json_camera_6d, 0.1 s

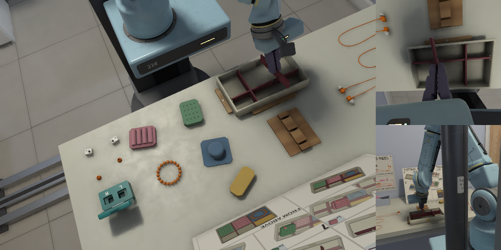R 203 -137 672, 33 72 62, -86 49 -11, 2. Base. Camera 1419, -13 -44 -89
{"arm": {"position": [0.203, -0.137, 0.672], "rotation": [0.380, 0.496, -0.780, -0.864, 0.491, -0.109], "gripper": 0.002}, "base": [0.000, 0.000, 0.000]}

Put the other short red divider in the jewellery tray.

{"arm": {"position": [0.200, -0.145, 0.685], "rotation": [0.292, 0.538, -0.790, -0.911, 0.409, -0.058], "gripper": 0.000}, "base": [0.000, 0.000, 0.000]}
